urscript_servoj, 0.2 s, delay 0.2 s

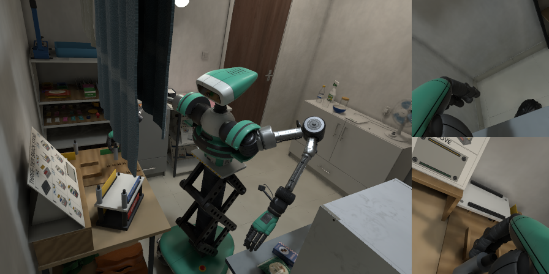R joints 57 82 -57 129 48 -80 79, 443 -320 217, 3 4 -100, 87 -49 1, 17, tips 15 29 125, 24 60 126, 6 61 125, -10 43 56, -22 42 51. L joints 61 147 -99 135 113 -20 -32, 171 482 151, -5 0 -100, -100 -1 5, 96, tips 15 12 123, 21 -106 124, 4 -106 125, -13 -107 122, -28 -104 102. Torso joints 314. Base. Camera 907 877 1014, -60 -65 -47, -77 62 13
servoj([0.9946, 1.4240, -0.9944, 2.2575, 0.8432, -1.3903, 1.3875]) # right
rq_move(211) # right
set_thumb([0.015, 0.029, 0.125]) # right
set_index([0.024, 0.060, 0.126]) # right
set_middle([0.006, 0.061, 0.125]) # right
set_ring([-0.010, 0.043, 0.056]) # right
set_little([-0.022, 0.042, 0.051]) # right
servoj([1.0655, 2.5572, -1.7343, 2.3628, 1.9730, -0.3408, -0.5571]) # left
rq_move(0) # left
set_thumb([0.015, 0.012, 0.123]) # left
set_index([0.021, -0.106, 0.124]) # left
set_middle([0.004, -0.106, 0.125]) # left
set_ring([-0.013, -0.107, 0.122]) # left
set_little([-0.028, -0.104, 0.102]) # left
set_torso([0.314])
set_base([0.000, 0.000, 0.0000])

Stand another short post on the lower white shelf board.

servoj([1.1552, 1.0776, -1.0652, 2.1880, 0.7845, -1.6603, 1.4798]) # right
rq_move(251) # right
set_thumb([0.017, 0.043, 0.121]) # right
set_index([0.022, 0.051, 0.123]) # right
set_middle([0.006, 0.056, 0.123]) # right
set_little([-0.021, 0.041, 0.051]) # right
servoj([1.0686, 2.5609, -1.7340, 2.3640, 1.9754, -0.3444, -0.5600]) # left
